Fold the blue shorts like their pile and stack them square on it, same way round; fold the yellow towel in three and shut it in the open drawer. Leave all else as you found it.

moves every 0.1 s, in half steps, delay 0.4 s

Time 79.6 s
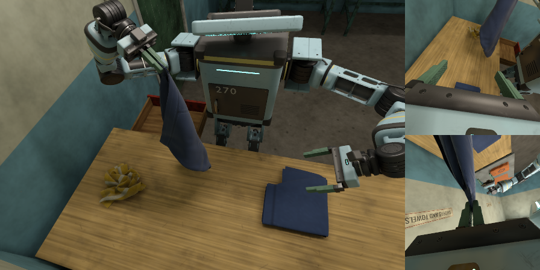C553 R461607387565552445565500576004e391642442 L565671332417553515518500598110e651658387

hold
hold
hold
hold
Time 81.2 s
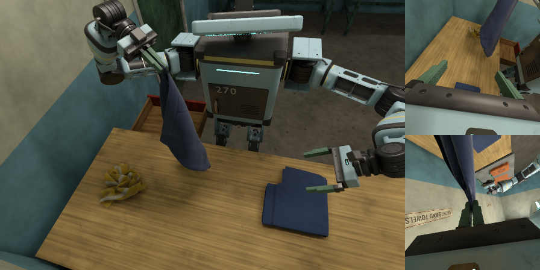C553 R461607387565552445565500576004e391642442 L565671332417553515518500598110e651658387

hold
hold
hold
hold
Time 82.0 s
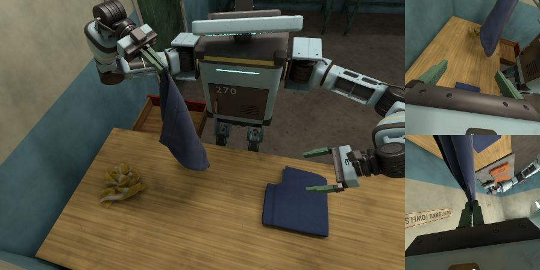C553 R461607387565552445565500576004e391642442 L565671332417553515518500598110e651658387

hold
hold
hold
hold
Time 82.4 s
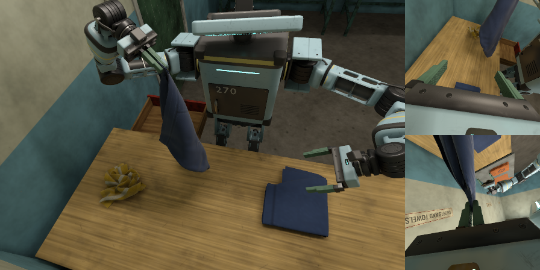C553 R461607387565552445565500576004e391642442 L565671332417553515518500598110e651658387

hold
hold
hold
hold
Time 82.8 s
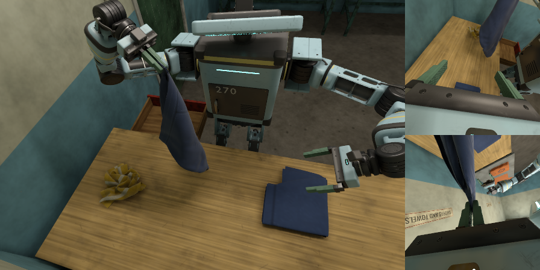C553 R461607387565552445565500576004e391643442 L565671332417553515518500598110e651658387

hold
hold
hold
hold
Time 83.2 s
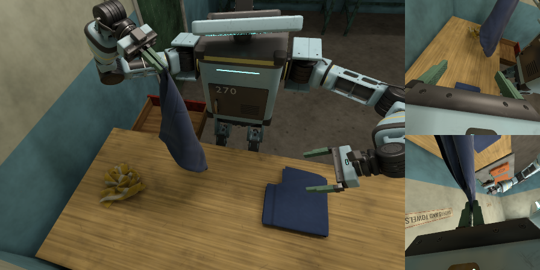C553 R461607387565552445565500576004e391643442 L565671332417553515518500598110e651658387

hold
hold
hold
hold
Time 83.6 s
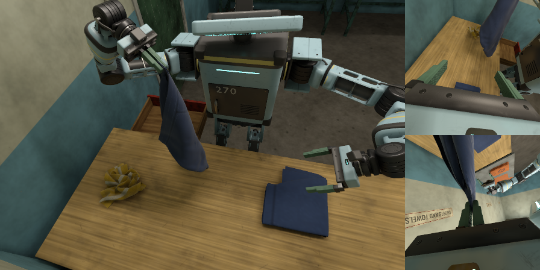C553 R461607387565552445565500576004e391642442 L565671332417553515518500598110e651658387

hold
hold
hold
hold
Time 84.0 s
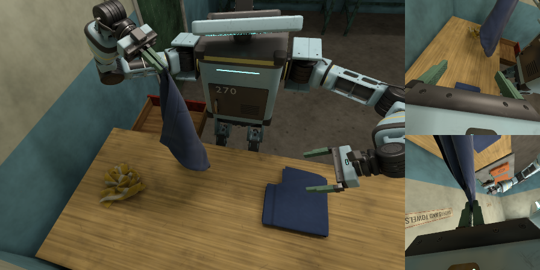C553 R461607387565552445565500576004e391642442 L565671332417553515518500598110e651658387

hold
hold
hold
hold
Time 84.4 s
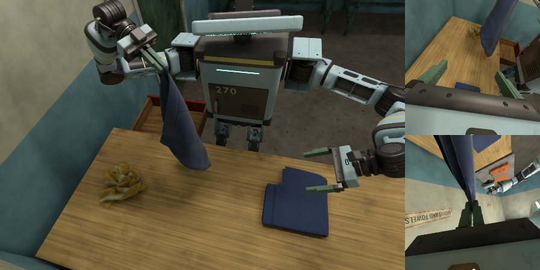C553 R461607387565552445565500576004e391642442 L565671332417553515518500598110e651658387

hold
hold
hold
hold
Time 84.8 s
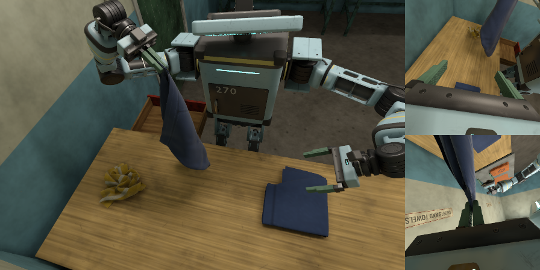C553 R461607387565552445565500576004e391642442 L565671332417553515518500598110e651658387

hold
hold
hold
hold
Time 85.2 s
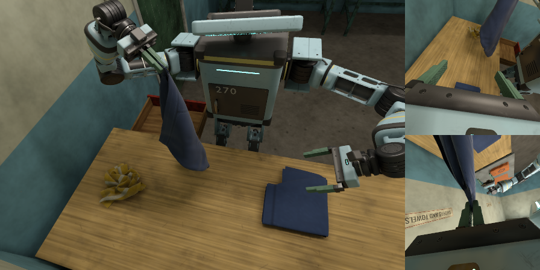C553 R461607387565552445565500576004e391642442 L565671332417553515518500598110e651658387

hold
hold
hold
hold
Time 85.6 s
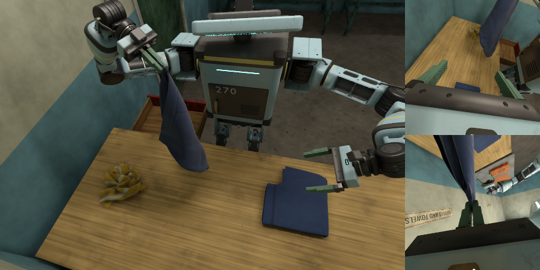C553 R461607387565552445565500576004e391642442 L565671332417553515518500598110e651658387

hold
hold
hold
hold
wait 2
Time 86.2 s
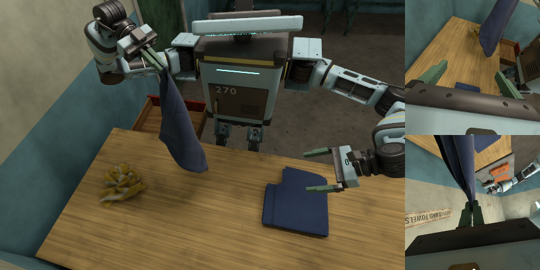C553 R461607387565552445565500576004e391643442 L565671332417553515518500598110e651658387

hold
hold
hold
hold
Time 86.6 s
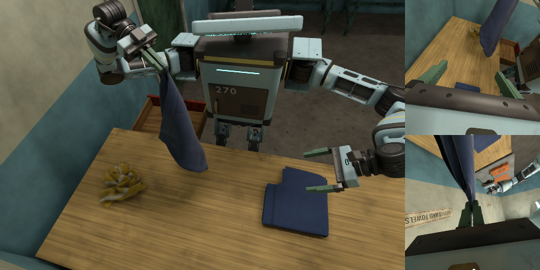C553 R461607387565552445565500576004e391643442 L565671332417553515518500598110e651658387

hold
hold
hold
hold
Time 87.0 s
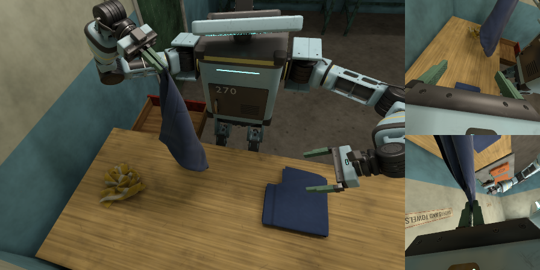C553 R461607387565552445565500576004e391642442 L565671332417553515518500598110e651658387

hold
hold
hold
hold
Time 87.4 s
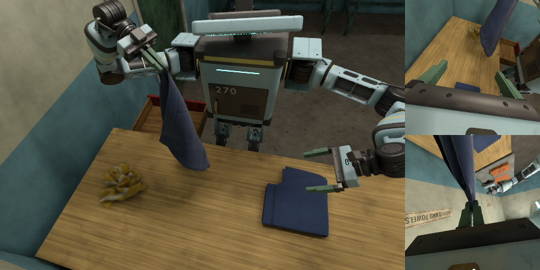C553 R461607387565552445565500576004e391642442 L565671332417553515518500598110e651658387

hold
hold
hold
hold
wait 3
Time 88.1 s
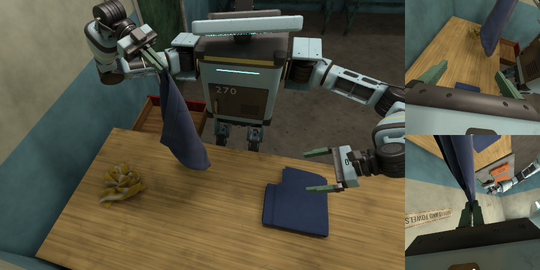C553 R461607387565552445565500576004e391642442 L565671332417553515518500598110e651658387

hold
hold
hold
hold
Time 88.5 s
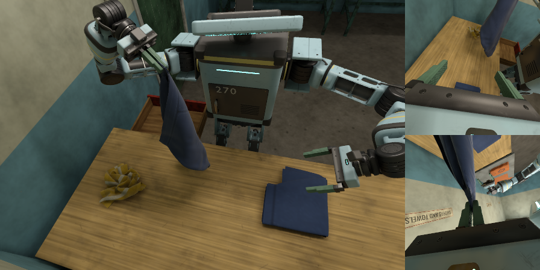C553 R461607387565552445565500576004e391642442 L565671332417553515518500598110e651658387

hold
hold
hold
hold
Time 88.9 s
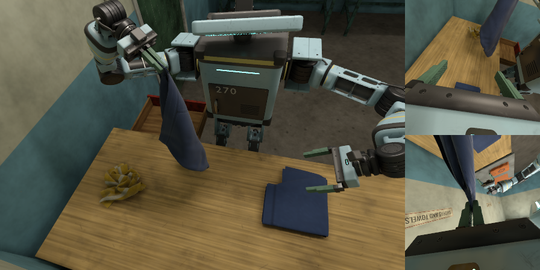C553 R461607387565552445565500576004e391642442 L565671332417553515518500598110e651658387

hold
hold
hold
hold
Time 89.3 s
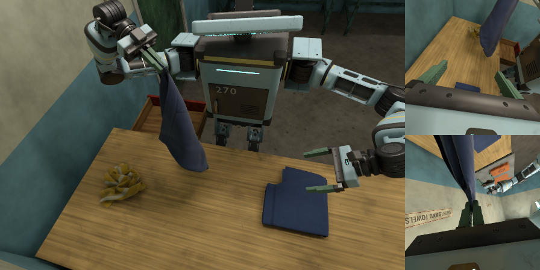C553 R461607387565552445565500576004e391642442 L565671332417553515518500598110e651658387

R499498498507508496500
R501498497513518491500
R501496497515522490500
R499496498513522491500
R498498496513522491500
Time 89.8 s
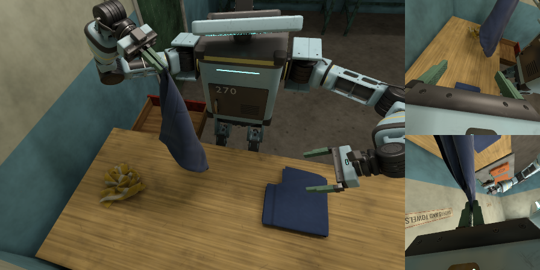C553 R461607387565553445565499576004e391642442 L565671332417553515518500598110e651658387

R500498496514522488500
R500496496514522488500
R498498496515522490500
R499498498513522491500
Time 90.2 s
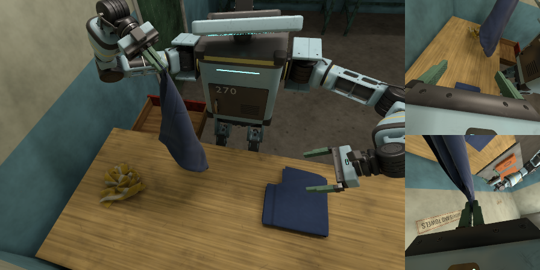C553 R461606386559555441576486563004e392640443 L565671332417553515518500598110e651658387

R501498497512522489500
R501496497511522487500
R500496496511522487500
R500498496511522487500
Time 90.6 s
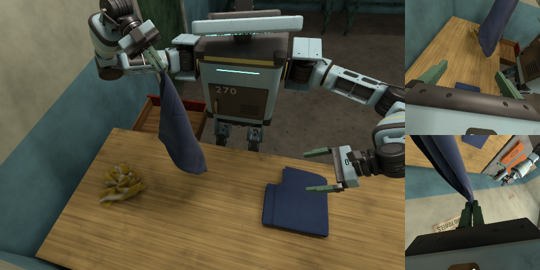C553 R461606385553557437584474547004e392637443 L565671332417553515518500598110e651658387

R499498498511522487500
R499498498512524489500
R499498498512524489500
R500496496511522487500
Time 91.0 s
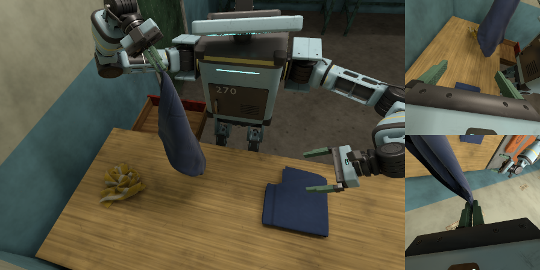C553 R461606384547559434588462529004e393635443 L565671332417553515518500598110e651658387

R500496496511522486500
R500498496509524486500e502486508
R499498498510524488500
R499496498510522488500
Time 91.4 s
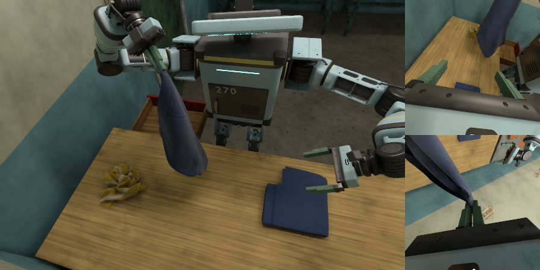C553 R461605384541561432587452510004e394632443 L565671332417553515518500598110e651658387

R501498497509522486500
R500498496511524486500
R498498496511524486500
R499498498509524486500
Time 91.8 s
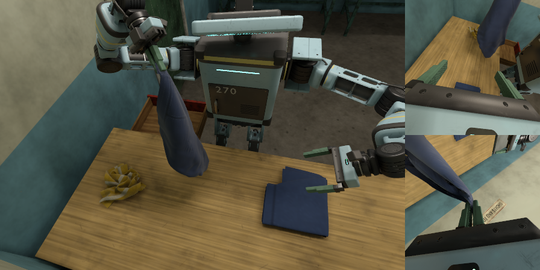C553 R461605383534563430581443488004e396628443 L565671332417553515518500598110e651658387

R501498497507524487500
R501496497507524487500
R498496496508524485500
R498498496508524485500
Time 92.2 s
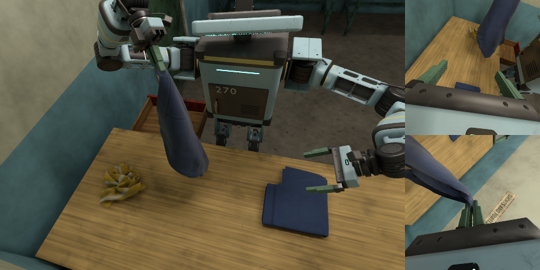C553 R460605382529565429572437472004e397626443 L565671332417553515518500598110e651658387

R500498496506524486500
R501496497507524487500
R501496497507524487500
R501498497506524486500
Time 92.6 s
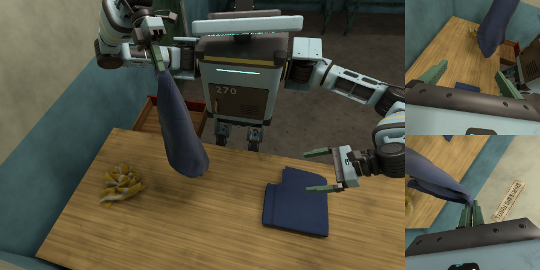C553 R460605381522566428557432454004e399623442 L565671332417553515518500598110e651658387

R498498496505524484500
R498498496505524484500e506486504
R499498498506526486500
R501496497504526487500
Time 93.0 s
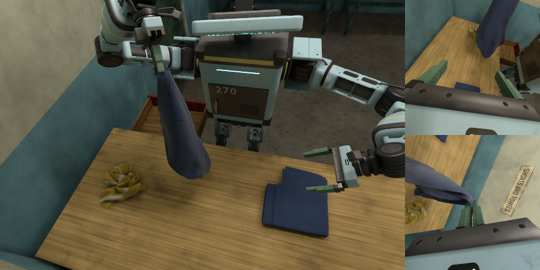C553 R460604380516568428542430443004e400621441 L565671332417553515518500598110e651658387

R501496497504524487500
R501498497504524487500
R498498496503524485500
R498496496503526485500
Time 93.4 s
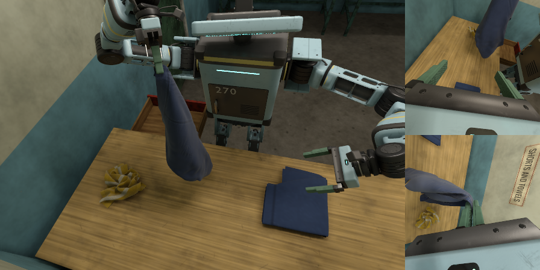C553 R460604380510570429522429433004e402618441 L565671332417553515518500598110e651658387

R501498497503526485500
R501498497503526485500e511480508
R500498496503524487500e506476521
R499496498502524486500
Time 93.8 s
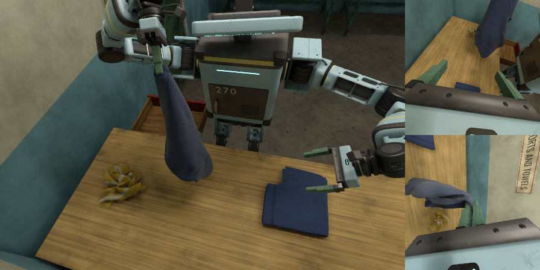C553 R460604379505571430501430429004e404616441 L565671332417553515518500598110e651658387

R499498498503526485500
R501496497503526485500
R500496496502524486500e508486507
R499498498501514493500
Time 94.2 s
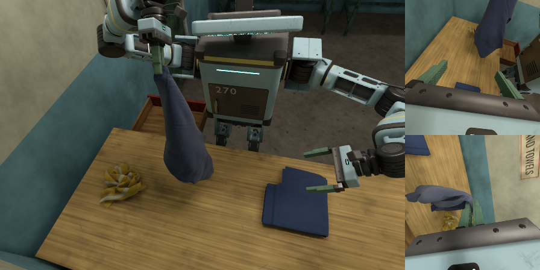C553 R460603378498573432477433429004e406611443 L565671332417553515518500598110e651658387

R501498502499504498500
hold
hold
R500498500
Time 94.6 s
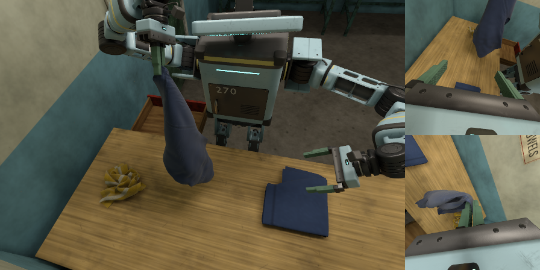C553 R460603377494574434460437433004e408609442 L565671332417553515518500598110e651658387

hold
hold
R499496503
hold
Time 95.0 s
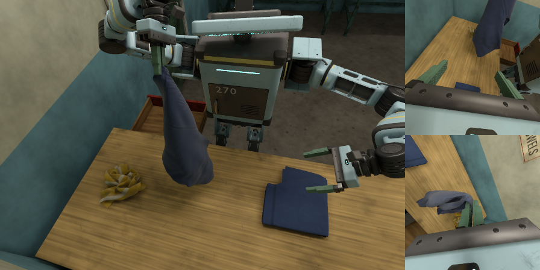C553 R460603377494574434460437433004e409608443 L565671332417553515518500598110e651658387

R500498500
hold
R500500500
hold
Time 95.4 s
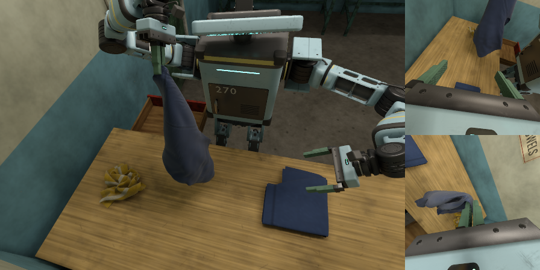C553 R460603378494574433460437433004e409608443 L565671332417553515518500598110e651658387

hold
hold
hold
hold
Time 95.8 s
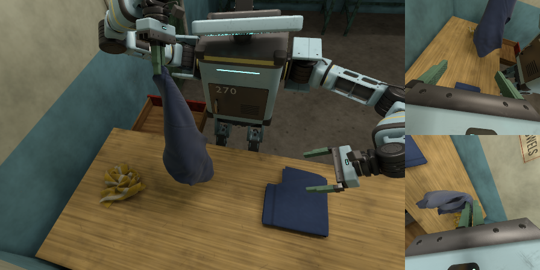C553 R460603377494574433460437433004e409608443 L565671332417553515518500598110e651658387

hold
hold
hold
hold
hold
